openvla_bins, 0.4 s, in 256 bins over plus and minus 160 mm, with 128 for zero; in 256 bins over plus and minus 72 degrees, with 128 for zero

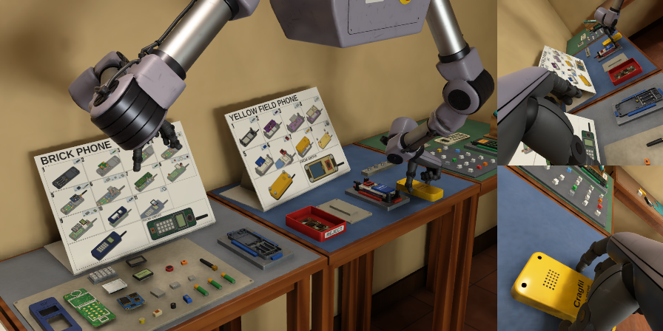R 519 63 1852, 3 93 36, 85 -21 49, 44, tips 15 6 121, 24 86 122, 5 43 74, -11 40 66, -27 38 59. L -209 -24 1386, 16 88 45, -64 45 -63, 96, tips 15 12 123, 26 -105 124, 5 -106 125, -16 -106 122, -40 -102 103. Base. Camera 767, -3 -93 -36

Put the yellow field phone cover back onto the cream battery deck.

128 135 131 128 128 128 116 128 128 128 128 128 128 128 128 128 128 128 128 128 128 128 128 128 128 128 128 128 255 128 128 128 128 128 128 128 128 128 128 128 128 128 128 128 128 128 128
